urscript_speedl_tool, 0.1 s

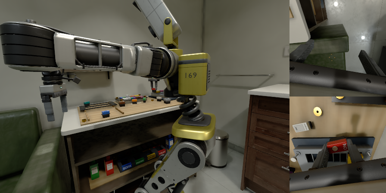R 88 156 1293, 0 100 0, -71 0 70, 43. L -364 148 514, 0 100 0, 18 0 -98, 110. Base. Camera 1075, -1 18 98, 100 4 0

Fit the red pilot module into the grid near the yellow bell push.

speedl(in_tool([-0.060, 0.015, -0.062, -0.01, 0.04, 1.48]), a=5) # right
rq_move(179) # right
speedl(in_tool([0.000, 0.000, 0.000, 0.00, 0.00, 0.00]), a=5) # left
rq_move(0) # left
set_base([0.000, 0.000, 0.00])
